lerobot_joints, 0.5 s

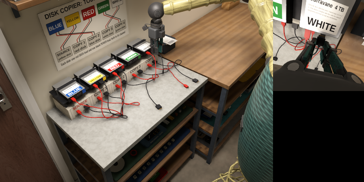R joints 131 72 46 106 -80 -82 53, 666 -514 140, 1 0 -100, -42 -91 -1, 23. Torso joints 580. Camera 310 626 861, 31 -69 -65, -93 -35 -7
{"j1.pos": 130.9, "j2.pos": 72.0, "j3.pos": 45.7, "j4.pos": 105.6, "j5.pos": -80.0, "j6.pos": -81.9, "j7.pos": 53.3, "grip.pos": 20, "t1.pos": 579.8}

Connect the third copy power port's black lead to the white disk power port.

{"j1.pos": 130.0, "j2.pos": 70.5, "j3.pos": 45.6, "j4.pos": 103.1, "j5.pos": -79.2, "j6.pos": -81.0, "j7.pos": 51.8, "grip.pos": 0, "t1.pos": 579.8}
